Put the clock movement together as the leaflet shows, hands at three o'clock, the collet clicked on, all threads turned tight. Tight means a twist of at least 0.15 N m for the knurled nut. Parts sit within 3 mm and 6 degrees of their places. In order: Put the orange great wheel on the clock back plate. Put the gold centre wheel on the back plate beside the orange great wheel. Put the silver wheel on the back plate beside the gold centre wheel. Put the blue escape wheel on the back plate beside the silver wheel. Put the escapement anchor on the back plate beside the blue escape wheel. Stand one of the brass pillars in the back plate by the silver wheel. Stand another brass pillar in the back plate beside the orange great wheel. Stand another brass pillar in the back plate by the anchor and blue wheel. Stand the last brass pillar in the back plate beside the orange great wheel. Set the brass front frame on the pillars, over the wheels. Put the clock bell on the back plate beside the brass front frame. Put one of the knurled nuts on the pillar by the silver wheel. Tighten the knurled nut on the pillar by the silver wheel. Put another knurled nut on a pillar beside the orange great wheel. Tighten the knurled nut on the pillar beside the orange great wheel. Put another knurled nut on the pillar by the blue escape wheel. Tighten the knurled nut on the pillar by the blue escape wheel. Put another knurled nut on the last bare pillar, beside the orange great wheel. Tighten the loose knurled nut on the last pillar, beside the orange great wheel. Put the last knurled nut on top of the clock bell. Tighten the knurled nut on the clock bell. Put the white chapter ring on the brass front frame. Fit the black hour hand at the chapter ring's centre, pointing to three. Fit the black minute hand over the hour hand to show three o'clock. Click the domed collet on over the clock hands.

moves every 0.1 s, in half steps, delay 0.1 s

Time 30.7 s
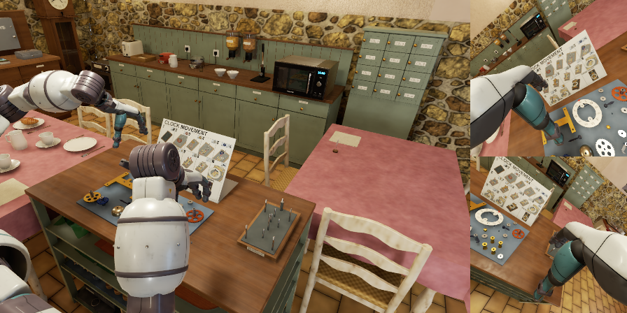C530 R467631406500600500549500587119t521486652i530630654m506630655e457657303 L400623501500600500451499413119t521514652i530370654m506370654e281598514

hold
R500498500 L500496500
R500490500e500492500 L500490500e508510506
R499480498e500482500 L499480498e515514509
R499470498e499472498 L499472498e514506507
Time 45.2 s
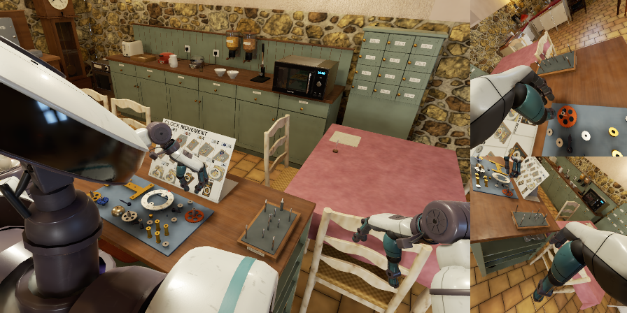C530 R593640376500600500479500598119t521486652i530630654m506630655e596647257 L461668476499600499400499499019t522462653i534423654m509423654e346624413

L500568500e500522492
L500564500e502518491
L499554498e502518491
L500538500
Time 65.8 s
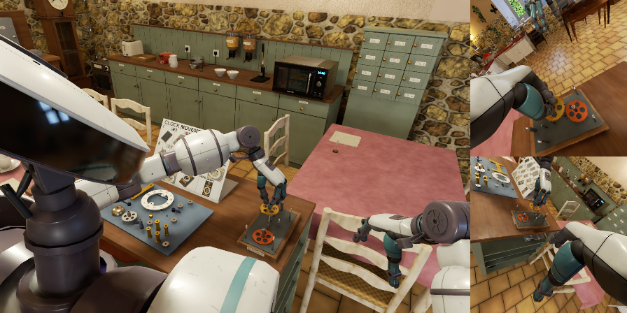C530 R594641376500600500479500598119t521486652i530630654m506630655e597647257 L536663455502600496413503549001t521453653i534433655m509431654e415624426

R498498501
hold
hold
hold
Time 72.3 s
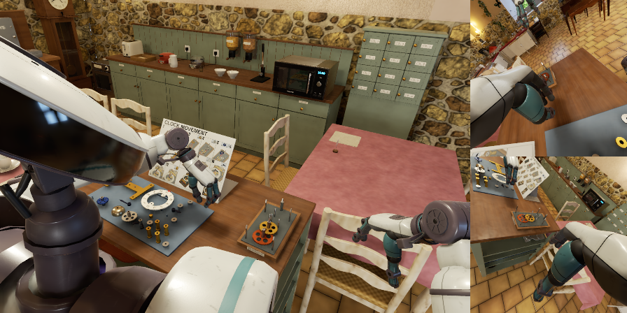C530 R593640376500600500479500598119t521486652i530630654m506630655e596647257 L468668461502600500409501541015t521460653i534424655m509425654e351625415

L393500511499496502500e425480466
L393504509499496502500e427484465
L393500511e430480462
L393500511498496501500e434480461
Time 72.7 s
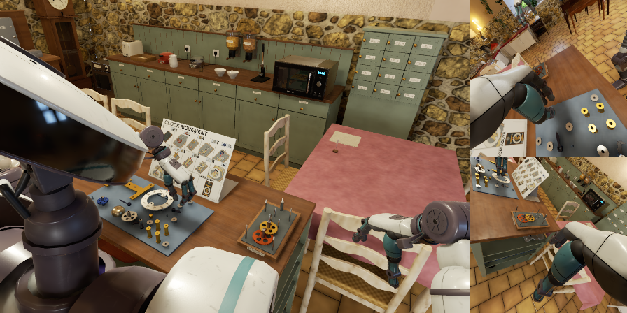C530 R593640376500600500479500598119t521486652i530630654m506630655e596647257 L445668464501600500408501538015t521460653i534424655m509425654e334622407

L394498513500496500500e436476461
L393508511501496502500
L393514511501496502500
L397526510499496502500
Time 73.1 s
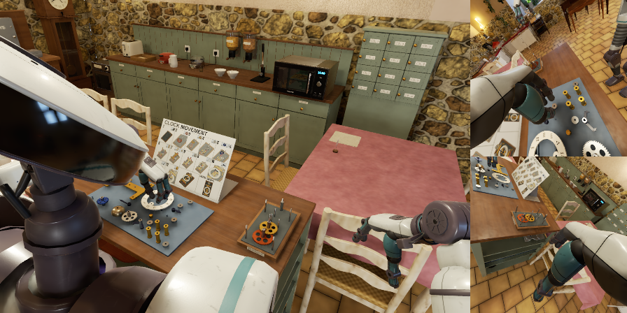C530 R593640376500600500479500598119t521486652i530630654m506630655e596647257 L423668466501600501407500536015t521460653i534424655m509425654e321617398

L401546509
L412556510501498502500
L424562509501496502500e475496474
L448554505
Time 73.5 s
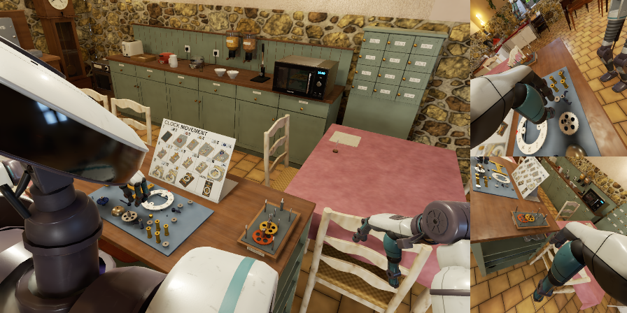C530 R593640376500600500479500598119t521486652i530630654m506630655e596647257 L402678468500600500406500534015t521460653i534424655m509425654e314616391

L474536503
L494518500
L502506499
hold
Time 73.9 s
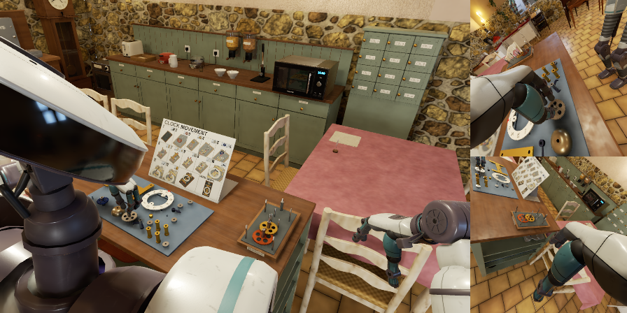C530 R593640376500600500479500598119t521486652i530630654m506630655e596647257 L397685469500600500406500533015t521460653i534424655m509425654e313617390

L500500500
hold
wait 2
L500504500
L500510500
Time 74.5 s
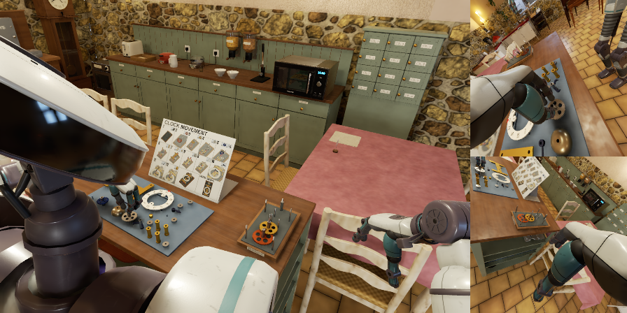C530 R593640376500600500479500598119t521486652i530630654m506630655e597647257 L397685469499600500406499533015t521460653i534424655m509425654e313617390

L500518500
L498522501
L498520499
L499514498
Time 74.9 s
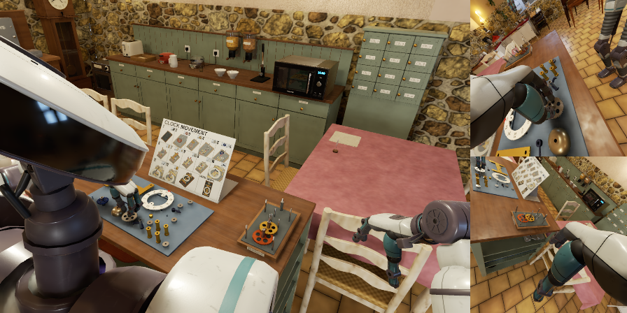C530 R593640376500600500479500598119t521486652i530630654m506630655e597647257 L397689469500600500406499533015t521460653i534424655m509425654e314619390

L500506500
hold
hold
Lt500499500i500502500m500501500
Lt500496500i500505500m500505500
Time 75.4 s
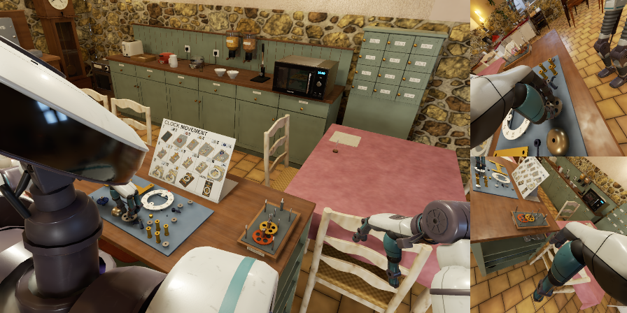C530 R593640376500600500479500598119t521486652i530630654m506630655e597647257 L397690469499600500406499533015t521460653i534424655m509425654e314619390

Li500505500
Lt500496500i500506500m500505500
Lt500496500i500506500m500505500
Li500506500m500505500
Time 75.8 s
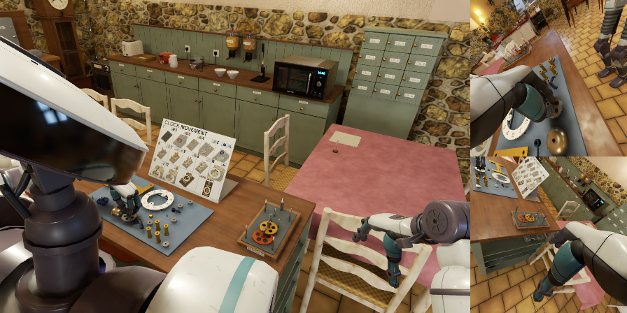C530 R593640376500600500479500598119t521486652i530630654m506630655e597647257 L397690469499600500406499533004t521455653i534430655m509431655e314619390

Lt500501500i499502500m500501500
Lt500497499i499502499m500501499
L500500500t501494498i499502498m500501498
L500496500
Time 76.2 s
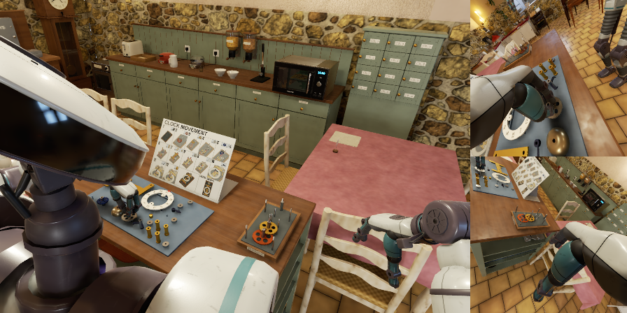C530 R593640376500600500479500598119t521486652i530630654m506630655e597647257 L397690469499600500406499533003t521455653i534432655m509432654e314619390

L500486500t501494499i499504499m500503499
L500464500
L502446499
L516432500
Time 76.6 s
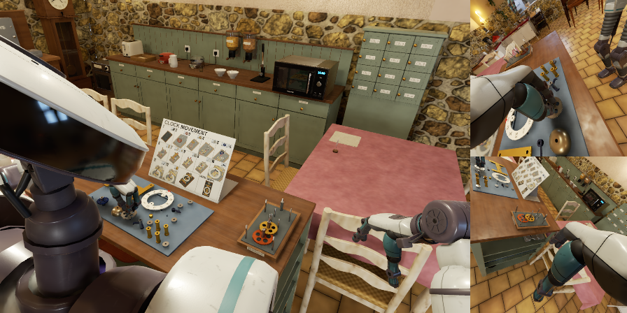C530 R593640376500600500479500598119t521486652i530630654m506630655e597647257 L397683469499600501406499533002t521454653i534432655m509432655e313617390

L536428497e506480515
L561428497e517486525
L581434495e527496532
L596450494498500499500e539508539
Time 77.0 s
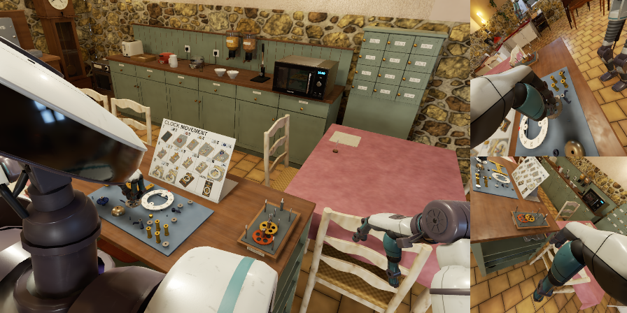C530 R593640376500600500479500598119t521486652i530630654m506630655e597647257 L409669468499600500406499533002t521454653i534432655m509432655e316614395

L602464494e546512542
L604480494
L605494491
L606500493499500498500
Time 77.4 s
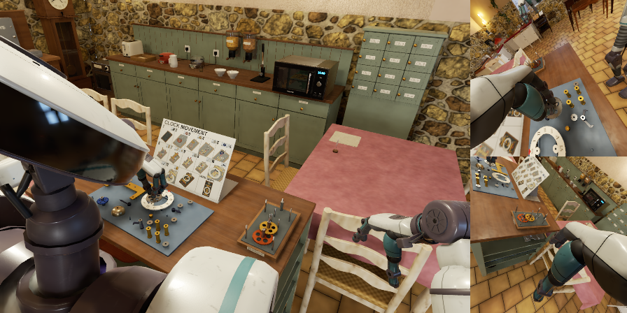C530 R593640376500600500479500598119t521486652i530630654m506630655e597647257 L431664466500600499406500533002t521454653i534432655m509432655e327618404

L608500493
L608500493e565516537
L606500493499500498500e567512536
L606498493e571514535
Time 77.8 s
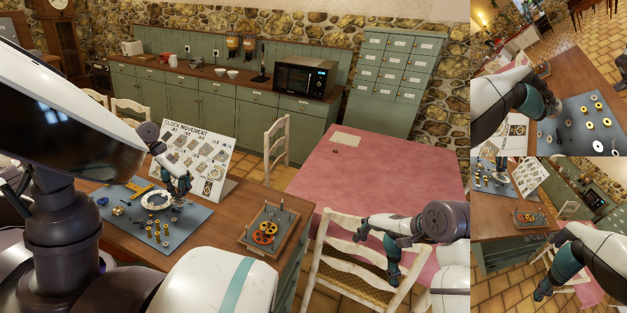C530 R593640376500600500479500598119t521486652i530630654m506630655e597647257 L451664465500600499406500533002t521454653i534432655m509432655e338621410

L605500491e573516533
L608500493e574514532
L606498493501500498500e578510529
L607500491e579510527
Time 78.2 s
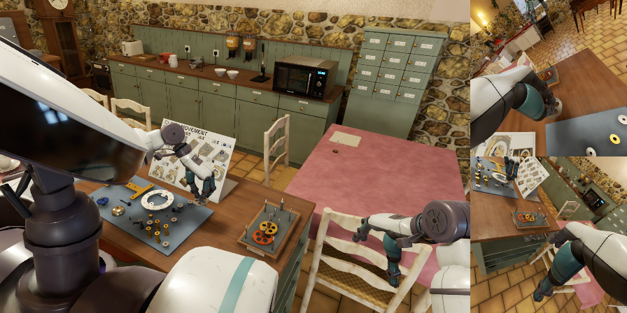C530 R593640376500600500479500598119t521486652i530630654m506630655e597647257 L477664463501600498406501533002t521454653i534432655m509432655e359625419

L606496493e583506524
L605500491499500498500e584506522
L606498493e586504519
L606500493e587502517
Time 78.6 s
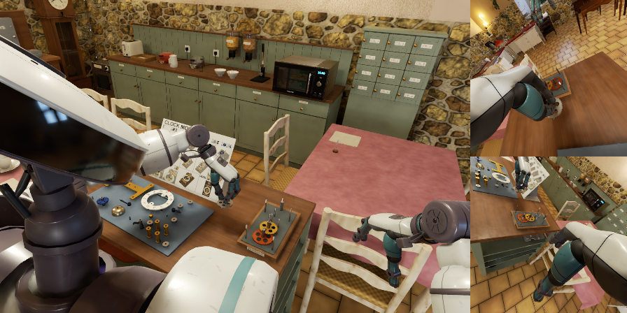C530 R593640376500600500479500598119t521486652i530630654m506630655e597647257 L499664462501600497406502533002t521454653i534432655m509432655e378626424

L608500493501500498500e588500514
L607498491e591498509
L605500491e593496507
L606498493501500498500e594492503
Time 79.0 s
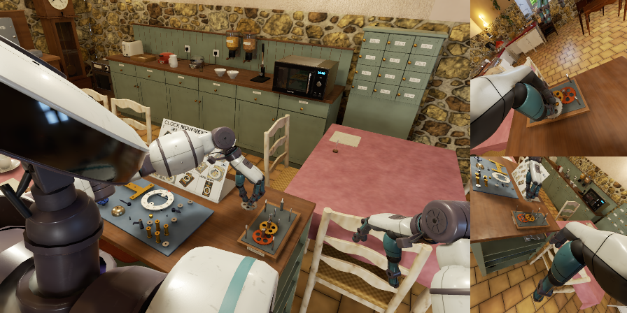C530 R593640376500600500479500598119t521486652i530630654m506630655e597647257 L522664460502600497406503533002t521454653i534432655m509432655e398625427

L606502493e595492498
L597504493e590492495
L585514494e579496492
L555532496
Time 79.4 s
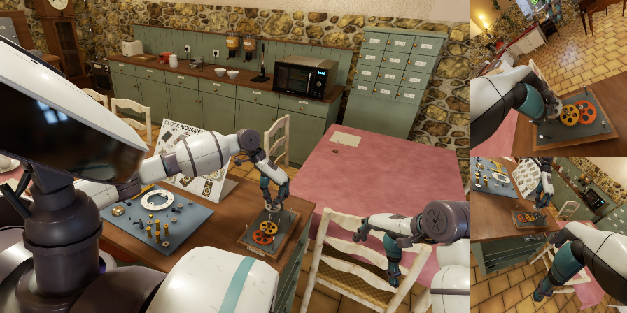C530 R593640376500600500479500598119t521486652i530630654m506630655e597647257 L543665458502600497406503533002t521454653i534432655m509432655e418623426

L526544497
L506540500
L499526502499500498500
L498510501
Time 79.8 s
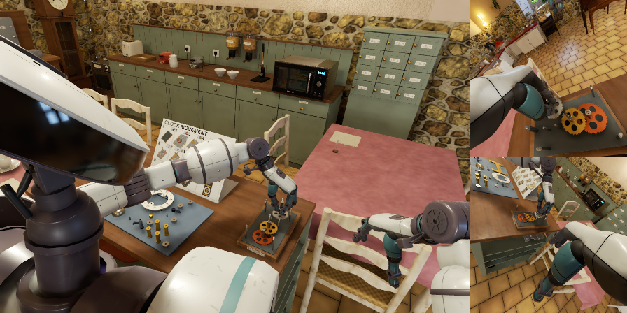C530 R593640376500600500479500598119t521486652i530630654m506630655e597647257 L547673458503600497406504533002t521454653i534432655m509432655e422626424

hold
hold
hold
hold
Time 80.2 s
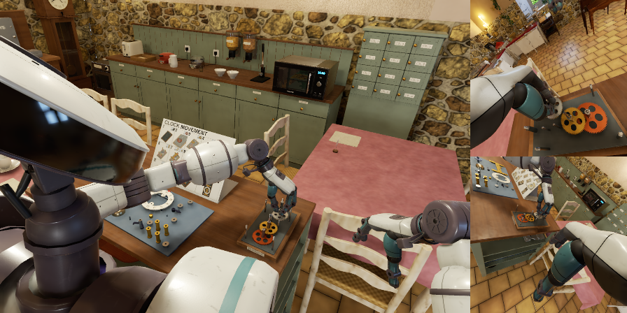C530 R593640376500600500479500598119t521486652i530630654m506630655e597647257 L547673458503600497406504533002t521454653i534432655m509432655e422627424

hold
L500500500502498501500
L502500499503498505500
L504500499503500505500
L504502499503500503500
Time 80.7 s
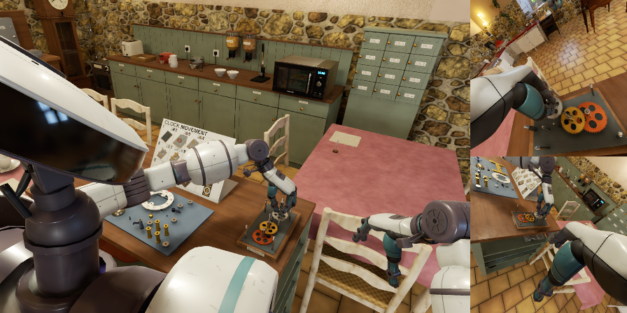C530 R593640376500600500479500598119t521486652i530630654m506630655e597647257 L547674458501600499406501533002t521454653i534432655m509432655e422626424

L501508498
L499508498501500502500
L498508501
L500508500
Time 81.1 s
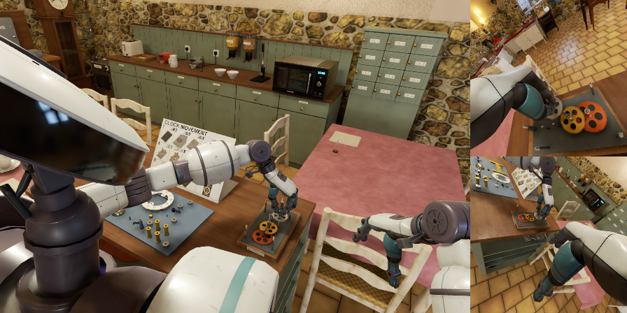C530 R593640376500600500479500598119t521486652i530630654m506630655e597647257 L547675458499600500406499533002t521454653i534432655m509432655e423626424

hold
hold
Lt500494498i500502499
hold
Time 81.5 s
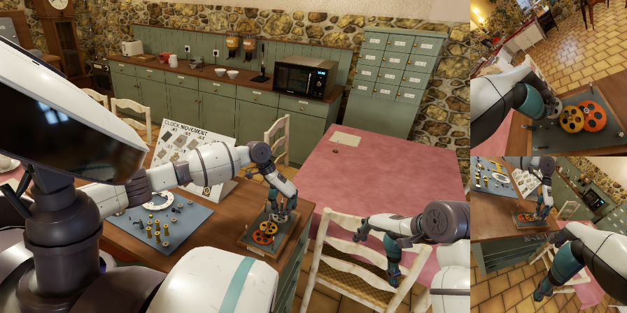C530 R593640376500600500479500598119t521486652i530630654m506630655e597647257 L547676458499600500406499533002t521454653i534432655m509432655e423626423

hold
L500504500
L500510500
L500520500
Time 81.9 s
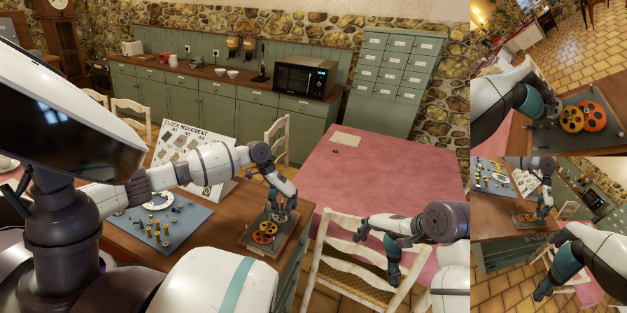C530 R593640376500600500479500598119t521486652i530630654m506630655e597647257 L547677458499600500406499533001t521454653i535432655m509432655e423627423

L500528500
L500532500
L498530501
L500522500
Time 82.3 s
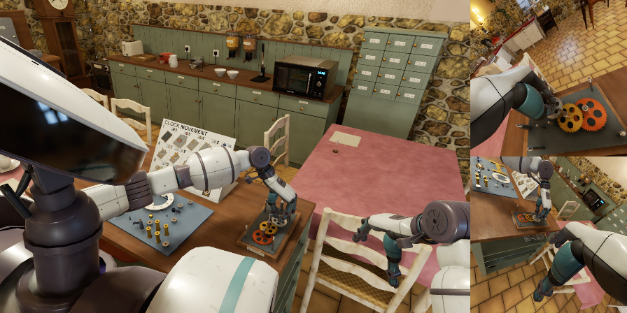C530 R593640376500600500479500598119t521486652i530630654m506630655e597647257 L547683458499600499406499533001t521454653i534432655m509432655e424630422

L500512500
L500504500
hold
hold
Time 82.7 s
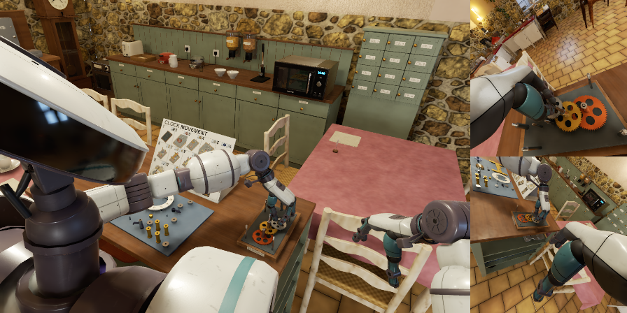C530 R593640376500600500479500598119t521486652i530630654m506630655e597647257 L547685458499600500406499533001t521454653i534432655m509432655e424631421

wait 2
L500500500t500497499i499501499m500502499
Lt500501500i500501500m500501500
Li500499500m500499500
hold
Lt500501500i500498500m500498500
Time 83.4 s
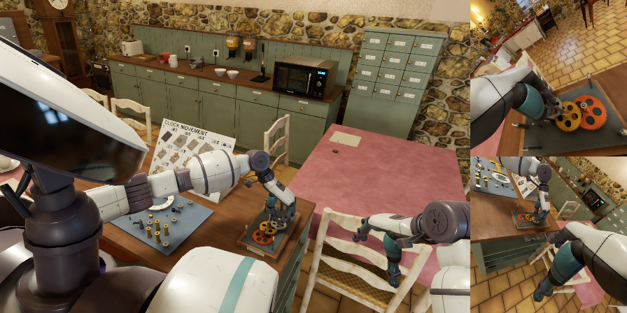C530 R593640376500600500479500598119t521486652i530630654m506630655e597647257 L547685458499600500406499533004t521455653i535432655m509431655e424631421

Li500498500m500498500
Lt500505500i500494500m500494500
Lt500505500i500494500m500494500
Li499495500
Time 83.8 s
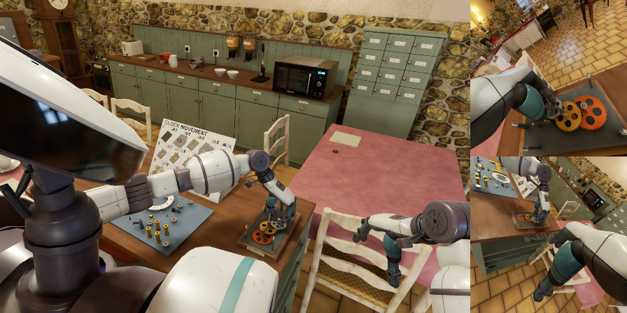C530 R593640376500600500479500598119t521486652i530630654m506630655e597647257 L547685458499600500406499533011t521458653i535427655m509427655e424631421

Lt500501500
L500494500e499490504
L500482500t500499500
L496462501
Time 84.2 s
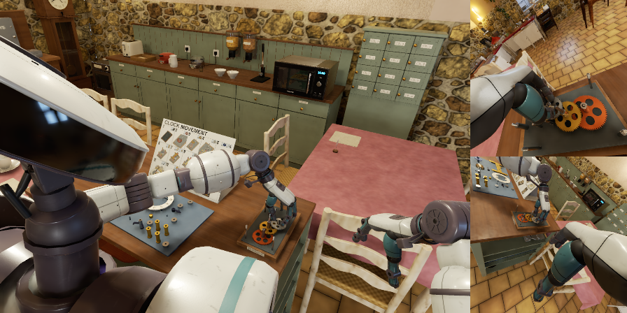C530 R593640376500600500479500598119t521486652i530630654m506630655e597647257 L547684458499600500406499533016t521460653i534424655m509424655e423629422

L490442501
L470432506
L441434511500498500500
L413456516500496500500e414488518
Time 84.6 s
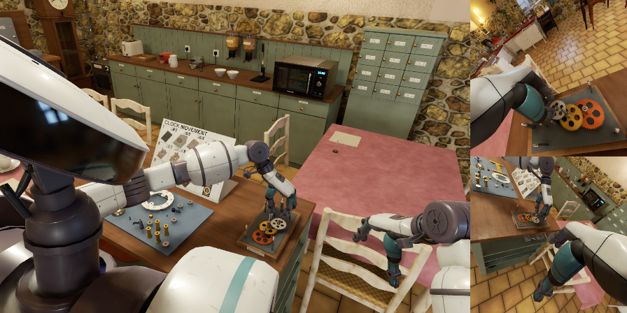C530 R593640376500600500479500598119t521486652i530630654m506630655e596647257 L543672459499600500405499533016t521460653i534424655m509424655e416625425

L399478518498494501500e404496511
L393494519498494501500e402504503
L395500517498494501500e402506496
L395500517498494501500e405504494
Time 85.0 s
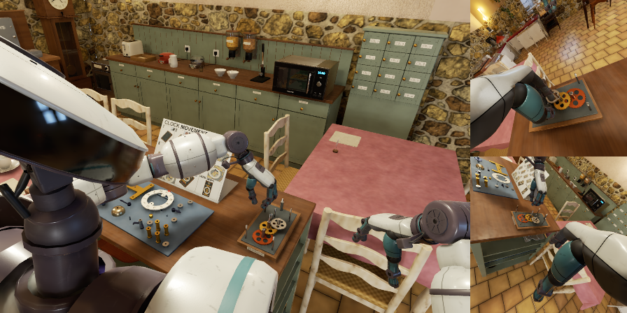C530 R593640376500600500479500598119t521486652i530630654m506630655e596647257 L521667463500600501404499528016t521460653i534424655m509424655e395625426

L395502519498494501500e409504491
L393502519498494501500e410500486
L393502519498494501500e411498484
L395498519
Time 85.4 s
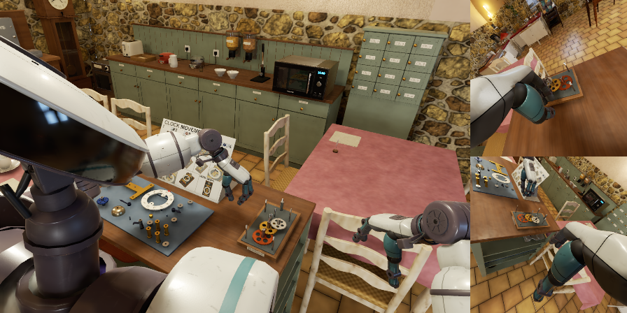C530 R593640376500600500479500598119t521486652i530630654m506630655e596647257 L499668466500600500403500524016t521460653i534424655m509424655e374625423

L395502517499496502500
L395500517501494502500
L395500519500494500500
L395502519498494501500e423488473
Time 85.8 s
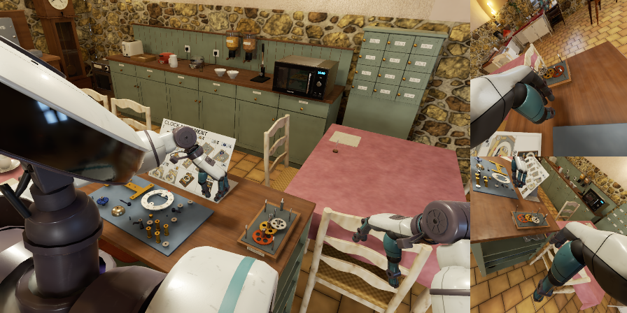C530 R593640376500600500479500598119t521486652i530630654m506630655e596647257 L476668470500600501402499520016t521460653i534424655m509424655e357625418

L395500519498494501500e425482472
L395500517498494501500
L395500517498494501500
L395500519501494502500
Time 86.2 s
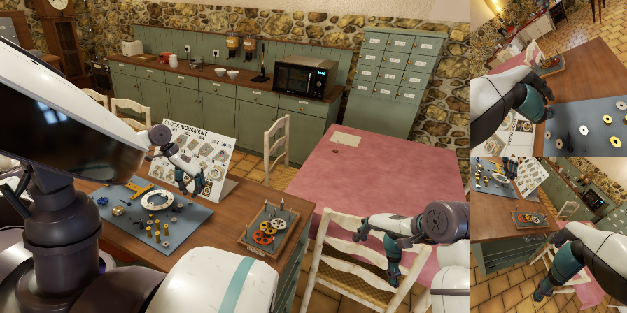C530 R593640376500600500479500598119t521486652i530630654m506630655e596647257 L454668474500600500401500516016t521460653i534424655m509424655e341622411

L395502517501496502500
L395500519500496500500e442478468
L393500519498494501500
L393500519498494501500
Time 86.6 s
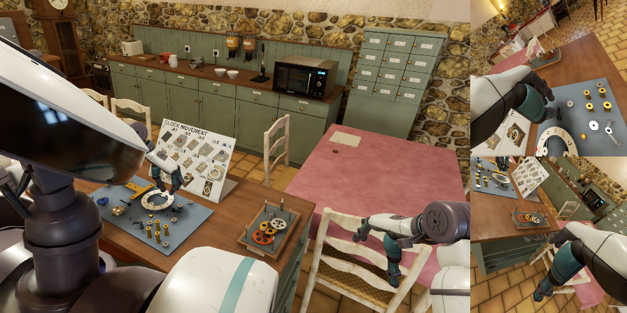C530 R593640376500600500479500598119t521486652i530630654m506630655e596647257 L431668478500600500401500512016t521460653i534424655m509424655e328618404

L395502517500494500500
L395500517501494502500
L395498517501494502500e457476470
L397500518500494500500e462474473
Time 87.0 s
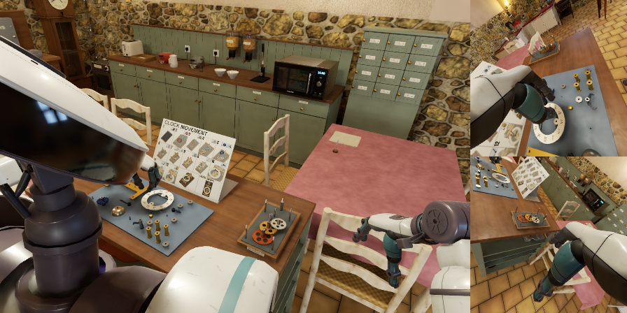C530 R593640376500600500479500598119t521486652i530630654m506630655e596647257 L409667482500600500400500508016t521460653i534424655m509424655e318614397

L395502519498494501500
L395506519498494501500
L397518516501494502500
L401530517501496502500
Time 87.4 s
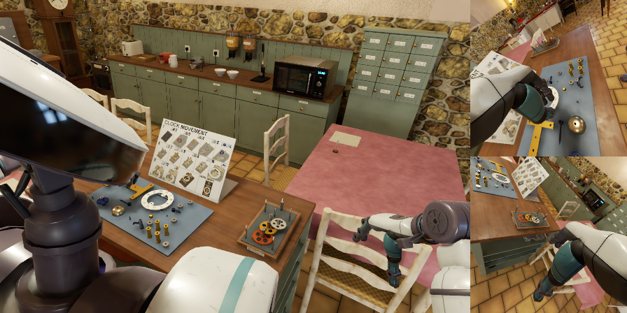C530 R593640376500600500479500598119t521486652i530630654m506630655e596647257 L386668486500600500400500503016t521460653i534424655m509424655e311611391

L403544517501496502500
L415556514500496500500e491502490
L429562512501496502500
L449552509501496502500
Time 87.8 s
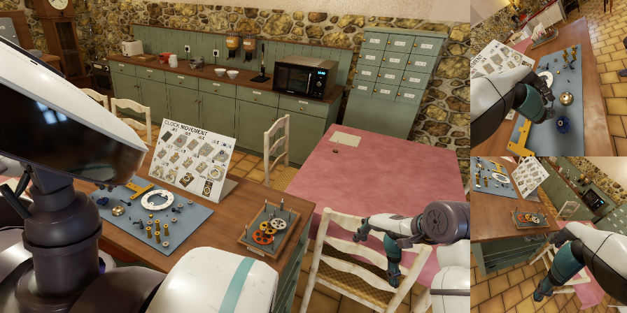C530 R593640376500600500479500598119t521486652i530630654m506630655e597647257 L367679489500600500400500500016t521460653i534424655m509424655e310612388

L474536505
L492518502
hold
L502500499
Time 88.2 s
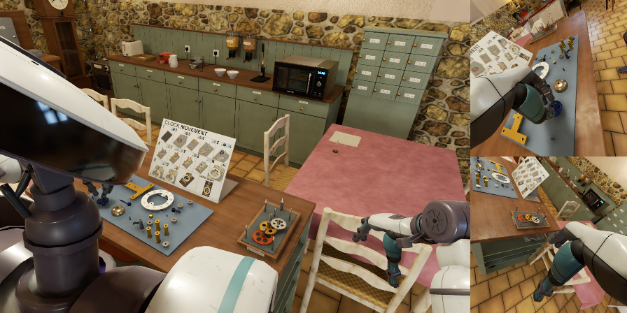C530 R593640376500600500479500598119t521486652i530630654m506630655e597647257 L362685490500600500400500499016t521460653i534424655m509424655e310613388

hold
hold
hold
L502504499
L501510498
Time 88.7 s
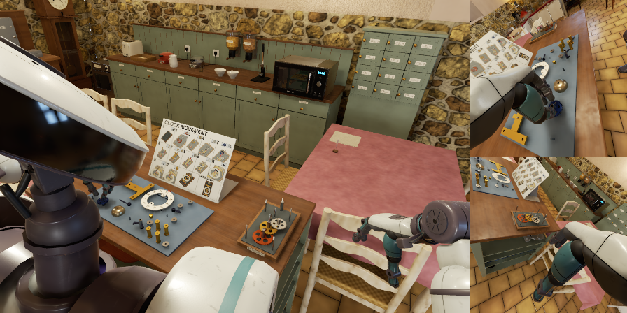C530 R593640376500600500479500598119t521486652i530630654m506630655e597647257 L362685490500600500400500499016t521460653i534424655m509424655e310613388

L501518498
L500522500
L500520500
L500514500
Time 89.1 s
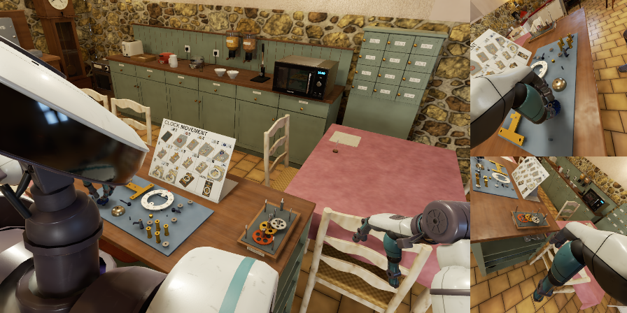C530 R593640376500600500479500598119t521486652i530630654m506630655e597647257 L362689490500600500400500499016t521460653i534424655m509424655e311615388

hold
hold
Lt500498500i500502500m500503500
Lt500495500i500506500m500506500
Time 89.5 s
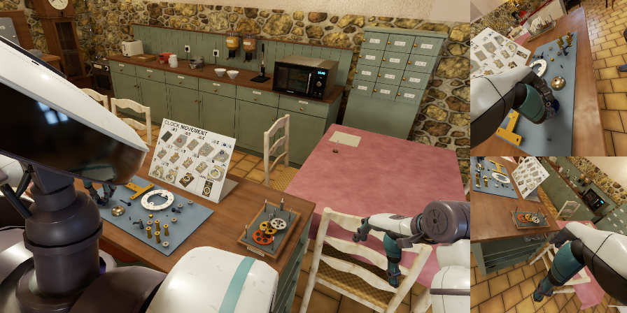C530 R593640376500600500479500598119t521486652i530630654m506630655e597647257 L362690490500600500400500499015t521459653i534424655m509424655e311615388

hold
Lt500495500i500506500m500506500
Lt500496500i500506500m500506500
Lt500501500i500506500m500501500
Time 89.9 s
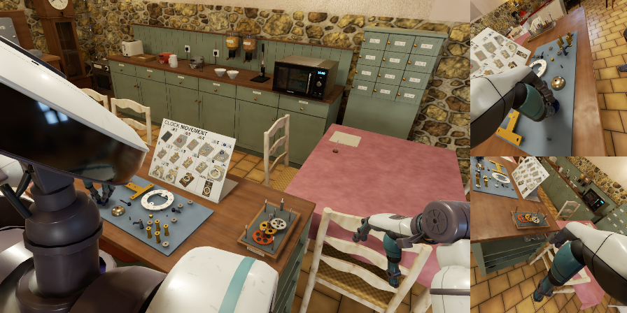C530 R593640376500600500479500598119t521486652i530630654m506630655e597647257 L362690490500600500400500499004t521455654i534431655m509431655e311615388

Lt500497499i499502499m499502499
Lt501494498m499502498
Lt501494498
L500496500t501494499i500503499m500503499
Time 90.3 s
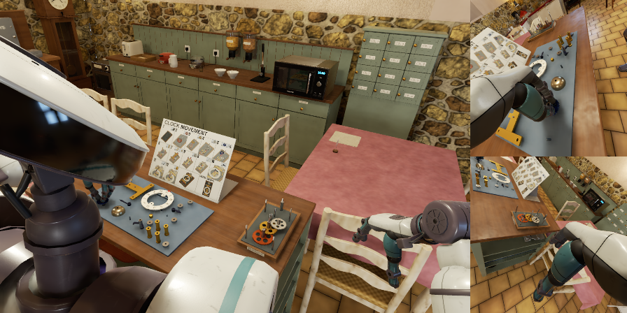C530 R593640376500600500479500598119t521486652i530630654m506630655e597647257 L362690490500600500400500499003t521455653i533431655m509432655e311615388

L500486500t500495499
L500466500
L502448499
L516432498
